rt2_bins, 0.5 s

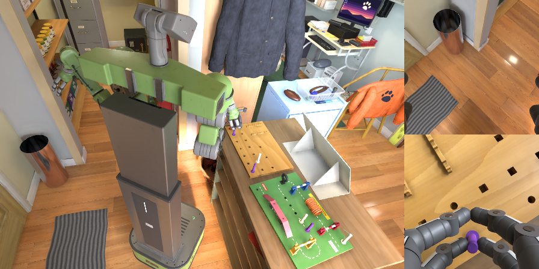R 507 -235 96, 7 -42 -91, -98 -18 0, 0, tips 18 -7 146, 18 6 146, -18 12 147, -18 -11 147. L 139 679 314, 8 49 -87, 99 -17 0, 126, tips 18 74 147, 18 -74 147, -18 -74 147, -18 74 147. Base. Camera -605 -420 1093, 67 25 -70, 41 -91 6

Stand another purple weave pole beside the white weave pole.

0 118 65 154 128 128 130 255 128 128 128 128 128 128 128 128 128 128 128 128 128 128 128 128 128 128 0 128 128 128 128 128 128 128 128 128 128 128 128 128 128 128
